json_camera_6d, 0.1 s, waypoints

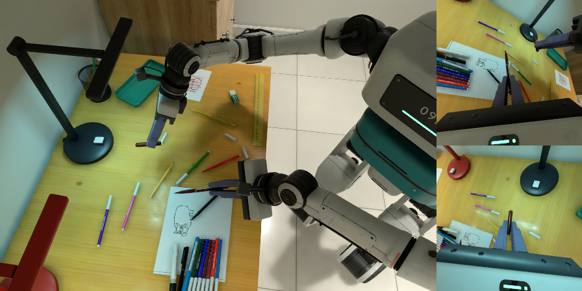R -182 -13 922, -40 71 58, -6 -65 76, 11. L -8 109 850, -63 9 77, -11 -99 3, 9. Camera 873, 0 -54 -84
{"right": {"position": [-0.182, -0.013, 0.922], "rotation": [-0.916, -0.263, -0.301, -0.062, -0.651, 0.757], "gripper": 0.011}, "left": {"position": [-0.008, 0.109, 0.850], "rotation": [-0.773, 0.063, -0.632, -0.108, -0.994, 0.033], "gripper": 0.009}}

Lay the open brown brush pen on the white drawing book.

{"right": {"position": [-0.201, -0.086, 0.984], "rotation": [-0.915, -0.268, -0.302, -0.037, -0.691, 0.722], "gripper": 0.000}, "left": {"position": [-0.011, 0.140, 0.860], "rotation": [-0.798, -0.139, -0.586, -0.123, -0.915, 0.385], "gripper": 0.000}}
